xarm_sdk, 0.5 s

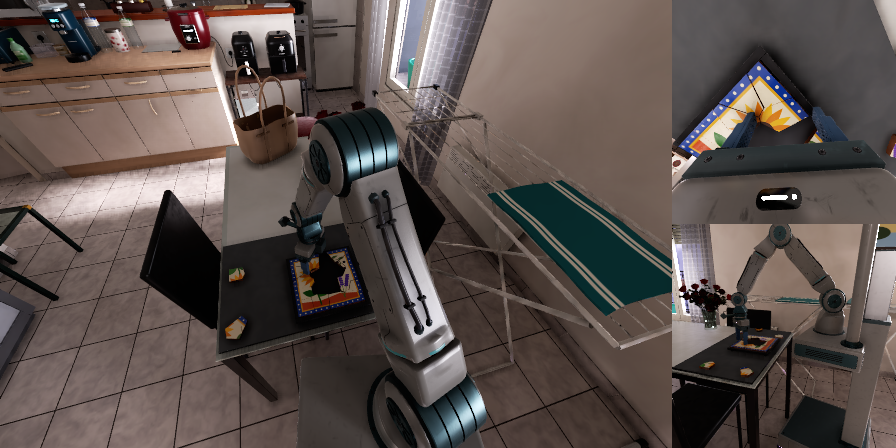R 479 205 798, 1 0 -100, 91 -41 0, 81. Base. Camera 3 147 1490, 68 -3 -74, -4 -100 0
arm.set_servo_cartesian([479.4, 205.5, 798.4, 179.8, -0.2, 66.0])
arm.set_gripper_position(628)
base.move(0.0, 0.0, 0.0)

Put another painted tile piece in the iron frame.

arm.set_servo_cartesian([476.4, 208.8, 814.6, 179.7, -0.2, 66.0])
arm.set_gripper_position(590)
